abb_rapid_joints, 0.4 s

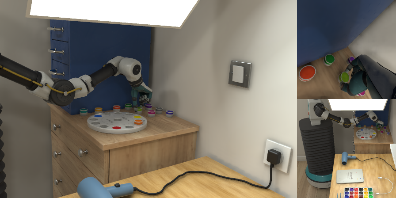R joints 58 7 59 12 -76 -12, 707 -276 27, 0 0 -100, 99 16 0, 15, tips 15 25 124, 15 67 125, 6 44 71, -10 40 63, -21 39 57. Torso joints 284. Base. Camera -275 -1099 377, 77 60 -23, 63 -78 5
MoveAbsJ [58.0,6.9,58.5,12.4,-75.7,-12.4], vmax, fine, tool0;
g_MoveTo 15.1;
Set_thumb [15.2,25.3,124.2];
Set_index [15.5,67.0,125.0];
Set_middle [6.4,43.8,71.4];
Set_ring [-9.6,39.9,63.4];
Set_little [-20.9,39.0,57.1];
Set_torso [283.7];
Set_base [0.0,0.0,0.0];

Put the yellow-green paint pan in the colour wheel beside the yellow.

MoveAbsJ [55.0,6.8,70.7,7.8,-83.7,-4.2], vmax, fine, tool0;
g_MoveTo 0.4;
Set_thumb [16.2,40.3,120.1];
Set_index [17.3,53.6,121.3];
Set_middle [6.5,43.9,66.6];
Set_ring [-9.5,39.9,58.6];
Set_little [-19.9,39.0,54.1];
Set_base [0.1,0.1,0.0];
